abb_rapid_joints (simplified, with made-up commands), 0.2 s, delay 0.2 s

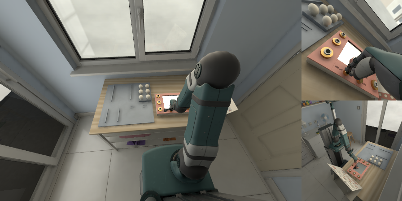R joints 8 23 143 -24 0, 460 -44 822, 2 0 -100, 99 -15 2, 0, tips 15 51 118, 23 43 123, 5 39 119. Torso joints 583. Base. Head -5 52. Camera 12 165 1528, 62 -5 -79, -9 -100 0
MoveAbsJ [8.3,23.1,143.3,-24.2,0.2], v10, fine, tool0;
g_MoveTo 0.0;
Set_thumb [15.0,50.9,117.6];
Set_index [23.2,43.2,123.2];
Set_middle [5.0,38.6,119.1];
Set_torso [582.9];
Set_base [0.0,0.0,0.0];
Set_head [-5.1,51.9];

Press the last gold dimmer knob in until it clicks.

MoveAbsJ [12.0,16.9,142.9,-16.7,-0.2], v200, fine, tool0;
Set_thumb [8.8,45.2,119.0];
Set_index [27.4,52.5,125.9];
Set_middle [2.0,49.6,126.1];
